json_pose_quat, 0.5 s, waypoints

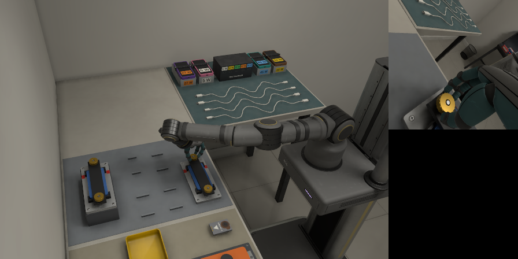R 500 -181 55, -1 0 -100, -96 -29 1, 26, tips 6 20 103, 24 58 105, 5 58 106. Base. Camera 838 715 988, -27 -72 -64, -95 32 4
{"arm": {"position": [0.500, -0.181, 0.055], "rotation": [0.003, 0.804, -0.595, -0.003], "gripper": 0.026, "thumb": [0.006, 0.020, 0.103], "index": [0.024, 0.058, 0.105], "middle": [0.005, 0.058, 0.106]}, "base": [0.000, 0.000, 0.000]}

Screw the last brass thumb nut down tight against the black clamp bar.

{"arm": {"position": [0.500, -0.181, 0.056], "gripper": 0.044, "thumb": [0.012, 0.010, 0.105], "index": [0.020, 0.067, 0.105], "middle": [0.005, 0.068, 0.105]}}
